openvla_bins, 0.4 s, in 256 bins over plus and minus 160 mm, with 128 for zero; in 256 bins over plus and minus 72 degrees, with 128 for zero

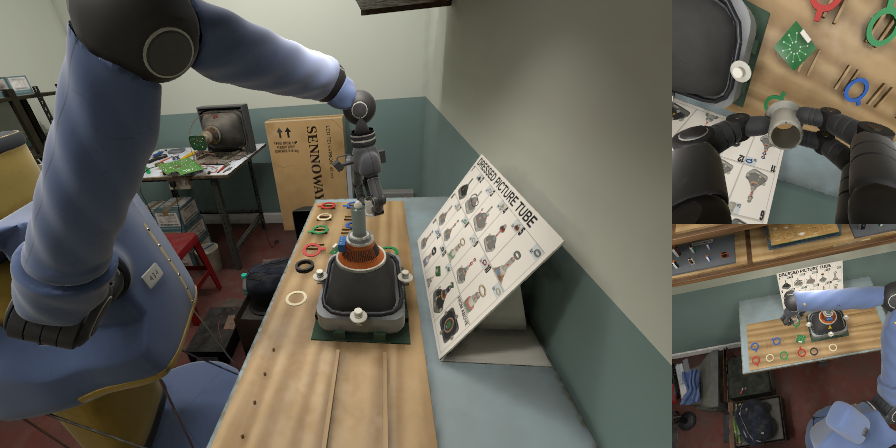R 98 -41 852, 17 87 47, -21 -43 88, 27, tips 0 -26 158, 15 23 160, -15 24 160. Base. Camera 522, -8 -88 -48

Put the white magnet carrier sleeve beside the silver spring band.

92 111 56 127 131 122 21 128 128 128 128 128 128 128 128 128 128 128 128
